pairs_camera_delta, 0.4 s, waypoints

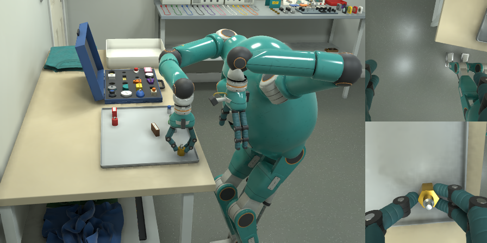R -7 94 1525, -4 88 47, 99 -1 11, 20, tips 0 -19 145, 12 18 146, -12 19 146. L 149 34 1273, -5 89 46, -30 -45 84, 126, tips 0 75 145, 12 -74 147, -12 -74 147. Base. Camera 827, 4 -88 -46

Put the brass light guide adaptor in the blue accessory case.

R: position x=+0 y=-17 z=-7 grip=-15 thumb thumb_x=+0 thumb_y=+10 thumb_z=-3 index index_x=+0 index_y=-8 index_z=-2 middle middle_x=+0 middle_y=-8 middle_z=-2 | L: position x=+0 y=+0 z=+0
